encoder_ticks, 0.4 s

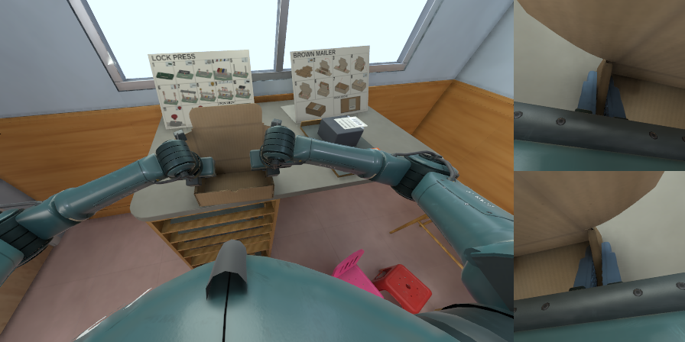R joints 65 31 -74 113 -141 93 73, 497 -90 46, 54 -1 -84, 0 -100 2, 8. L joints 58 36 -68 114 -145 90 68, 504 119 28, 56 -1 -83, 0 -100 1, 9. Torso joints 345. Base. Head -7 46. Camera 109 -10 434, 69 -8 -72, -12 -99 0
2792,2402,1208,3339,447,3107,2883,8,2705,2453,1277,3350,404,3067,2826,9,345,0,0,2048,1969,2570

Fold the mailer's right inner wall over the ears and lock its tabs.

2783,2404,1203,3334,438,3090,2880,8,2702,2449,1273,3340,406,3065,2824,0,345,0,0,2048,1969,2570
